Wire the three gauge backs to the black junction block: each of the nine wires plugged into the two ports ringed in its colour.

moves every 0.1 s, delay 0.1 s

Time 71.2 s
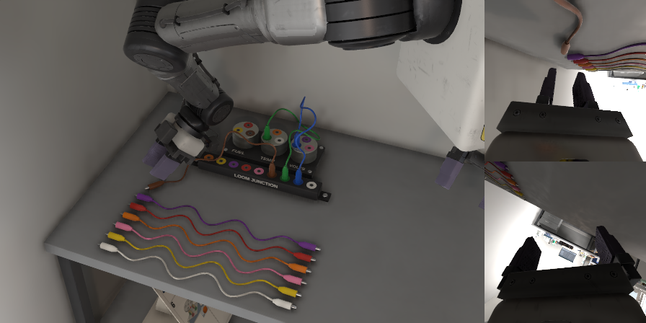C542 R597713463452571448585553493094e662676418 L453733505436569466546500411031e468635476

L500501500500500501493
L499504501
L498508501500500500500
L497513502500501499500
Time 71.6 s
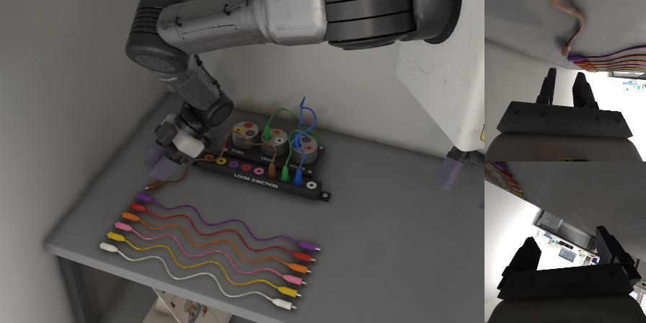C542 R597713463452571448585553493094e662676418 L452734505435568466546500411031e469635476

L497517503
L499517503501501499500
L499515502
L499511500
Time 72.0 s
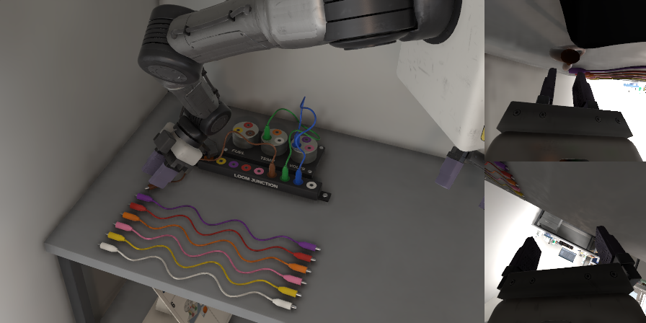C542 R597713463452571448585552493094e662676418 L451740507436569467546500411026e473640476

L500507500
L500503500
hold
hold
